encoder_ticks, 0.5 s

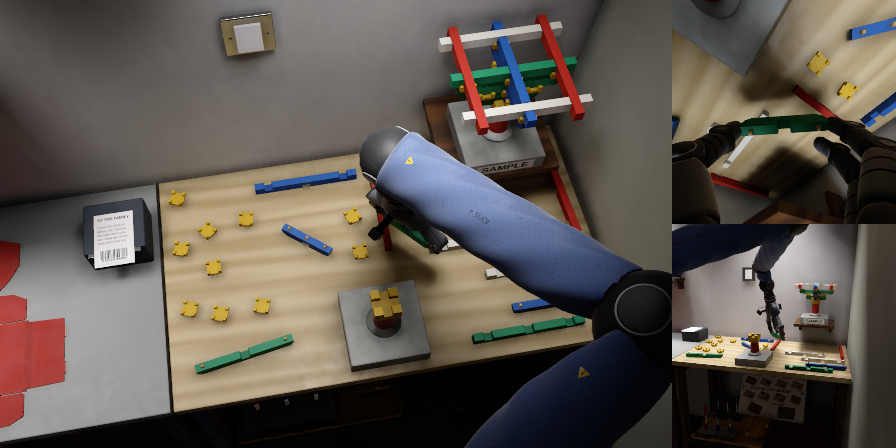R joints 117 33 -123 105 -67 2 99, 829 -209 113, 24 -9 -97, 48 87 4, 101, tips 0 -65 177, 15 63 178, -15 52 178. Torso joints 574. Base. Camera 169 -286 1343, 44 15 -88, 30 -95 -1
3384,2418,648,3244,1284,2075,3172,101,0,-65,177,15,63,178,-15,52,178,574,0,0,2048

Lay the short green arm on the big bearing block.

3454,2491,659,3377,1296,2099,3001,86,0,-59,177,15,53,178,-15,52,178,573,0,0,2048
